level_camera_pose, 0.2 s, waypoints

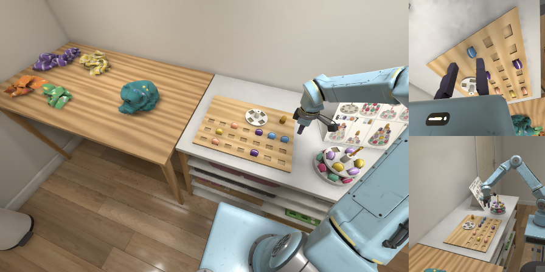R 393 563 423, 12 99 -10, -61 0 -79, 36. Base. Camera 712, 0 82 57, 100 0 0
R598641356512599490439500421036 B500500500

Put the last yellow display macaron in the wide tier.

R583643359510599493444500417036
